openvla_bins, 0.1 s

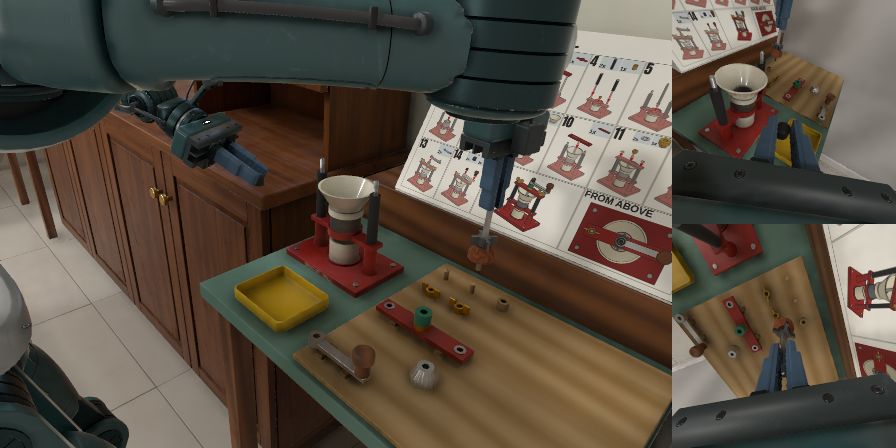R 212 -34 659, -3 89 45, 83 -23 51, 7. L -126 -79 752, 81 58 -12, -42 41 -81, 17. Base. Camera 466, 3 -88 -47

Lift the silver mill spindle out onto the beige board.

131 135 128 128 129 129 1 128 128 128 128 128 128 1 128 128 128
